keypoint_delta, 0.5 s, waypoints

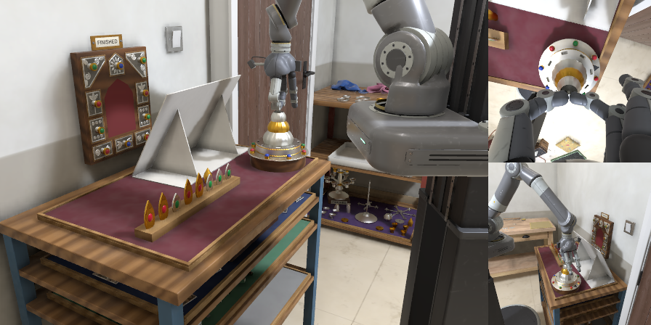R 110 293 1329, -1 100 -1, 32 1 95, 0, tips 0 -14 158, 30 95 176, 0 10 161, -30 103 174. Base. Camera 486, 0 34 94, 100 0 0

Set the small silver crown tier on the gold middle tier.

R500497500496500489504500511t500494500i500507496m500507500r500506497 B500500500
